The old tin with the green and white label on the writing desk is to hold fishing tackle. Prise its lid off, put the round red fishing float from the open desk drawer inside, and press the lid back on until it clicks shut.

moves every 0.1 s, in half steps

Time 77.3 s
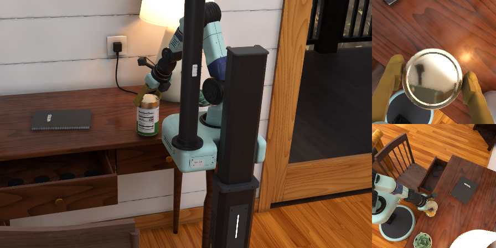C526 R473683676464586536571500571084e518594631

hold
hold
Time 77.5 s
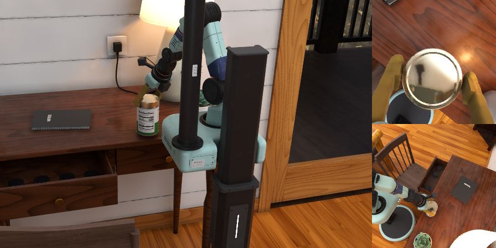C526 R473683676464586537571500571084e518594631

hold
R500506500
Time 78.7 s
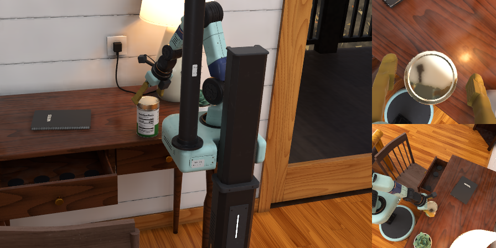C526 R473679676463586537571500571100e520593628

R519408481497500497500
R522416477497500497500
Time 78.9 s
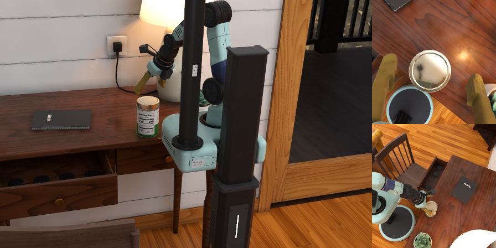C526 R475669674464586536571500571100e526591622

R521436479497500497500
R512464487497500497500
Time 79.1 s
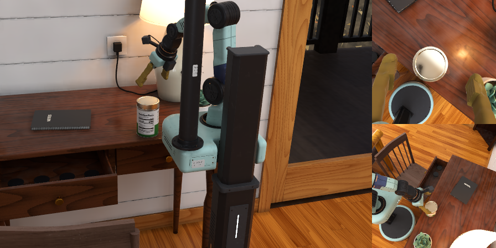C526 R477663672465587535571500571100e531590618

hold
hold
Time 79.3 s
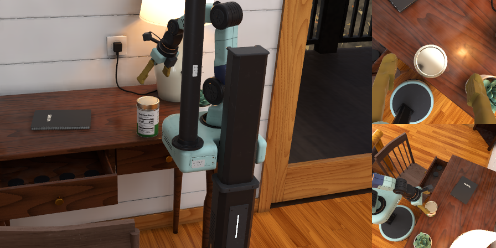C526 R478660671466587535571500571100e531590617

hold
R502500501
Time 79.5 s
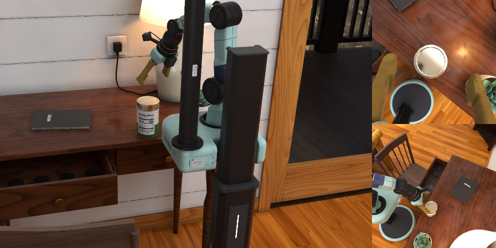C526 R477660671466588534571500571100e531590617

hold
hold
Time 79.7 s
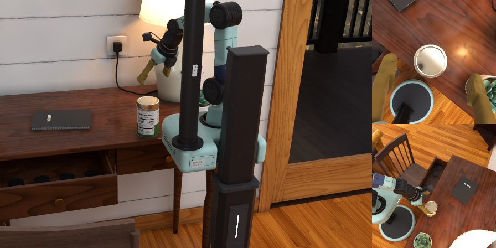C526 R478660671466588534571500571100e531590617

hold
hold
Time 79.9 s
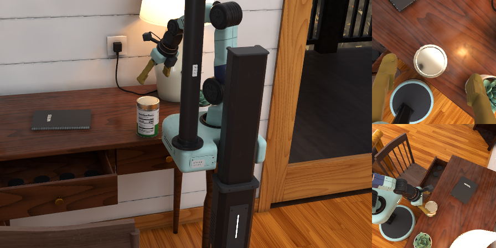C526 R478660671466588534571500571100e531590617

hold
hold
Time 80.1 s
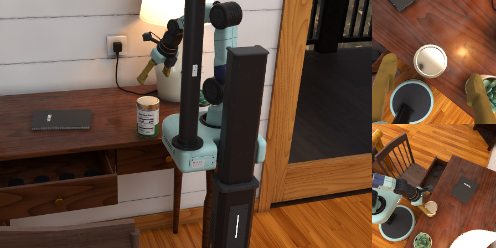C526 R478660671466588534571500571100e531590617

hold
hold
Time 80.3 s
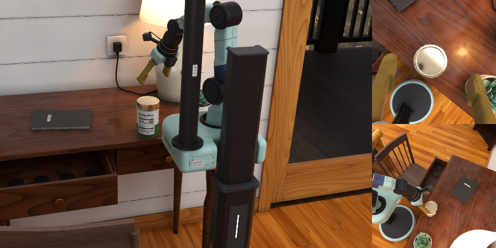C526 R478660671466588534571500571100e531590617

done
